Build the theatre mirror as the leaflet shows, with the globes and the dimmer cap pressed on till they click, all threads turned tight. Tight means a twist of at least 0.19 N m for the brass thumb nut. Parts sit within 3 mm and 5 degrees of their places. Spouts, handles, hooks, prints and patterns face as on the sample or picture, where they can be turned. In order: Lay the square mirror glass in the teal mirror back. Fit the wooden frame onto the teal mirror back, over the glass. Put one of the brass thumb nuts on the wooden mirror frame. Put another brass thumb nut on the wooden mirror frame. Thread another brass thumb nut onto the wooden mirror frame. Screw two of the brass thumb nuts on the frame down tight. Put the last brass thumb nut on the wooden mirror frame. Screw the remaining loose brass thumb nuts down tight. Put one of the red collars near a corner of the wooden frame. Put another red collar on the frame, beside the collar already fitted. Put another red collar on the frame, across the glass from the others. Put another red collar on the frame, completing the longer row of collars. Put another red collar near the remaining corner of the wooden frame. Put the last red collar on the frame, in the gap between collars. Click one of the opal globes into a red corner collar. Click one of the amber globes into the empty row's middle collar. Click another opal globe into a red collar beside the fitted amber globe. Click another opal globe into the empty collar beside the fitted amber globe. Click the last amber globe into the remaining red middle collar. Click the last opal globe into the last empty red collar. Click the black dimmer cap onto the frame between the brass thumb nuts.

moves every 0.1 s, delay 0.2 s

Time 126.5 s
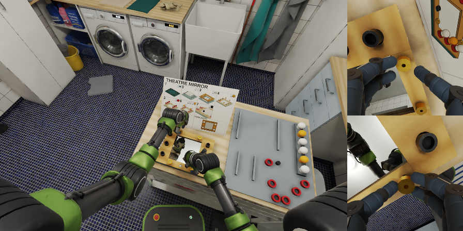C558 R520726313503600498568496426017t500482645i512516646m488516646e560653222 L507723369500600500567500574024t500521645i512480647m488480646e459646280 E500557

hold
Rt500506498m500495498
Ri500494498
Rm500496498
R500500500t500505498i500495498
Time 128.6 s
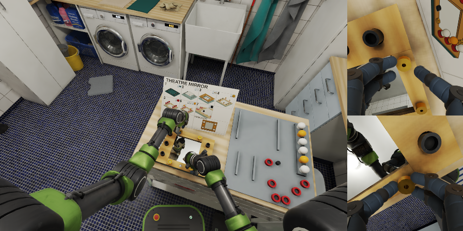C558 R520727313500600500568500426016t500483645i512516646m488515646e560652221 L507723369500600500567500574024t500521645i512480647m488480646e459646280 E500557

R501500500
R500502500
R499504500
R499504499
hold
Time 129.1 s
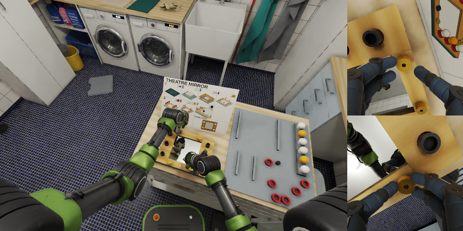C558 R520728313500600500568500426016t500483645i512516646m488515646e560652221 L507723369500600500567500574024t500521645i512480647m488480646e459646280 E500557

hold
Rt500506498i500495498m500496499
hold
Rm500497499
Rt500505498i500496499 L500500499
R499500499500499500500t500502500i500499500m500499500 L501505499
R500500499500495500500t500499500i500501500m500501500 L501510498
R500500499500479500500t500498500i500502500m500502500 L501515498
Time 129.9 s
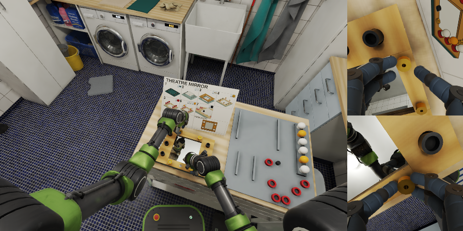C558 R520729313500600500568500426017t500482645i512516646m488515646e560652221 L507723369500600500567500574024t500521645i512480647m488480646e459646280 E500557

R499501498500461500500t500498500i500502500m500503500 L501516499
R499500498500445500500i500502500 L500513499
R498499499500436501500t500499500 L500507499500499500500
R498499500500431501500
R498498499500429502500
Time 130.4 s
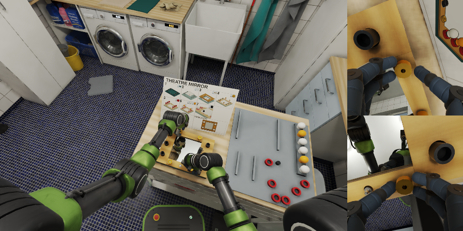C558 R520729313501600499595498468023t500479645i512519646m488518646e557654226 L508729369500600500567500574024t500521645i512480647m488480646e460645282 E500557

R499499499500428502500i500501500m500501500
R500499498500428501500
R500499498499443501500i500501500m500502500
R499498498499465500500
hold
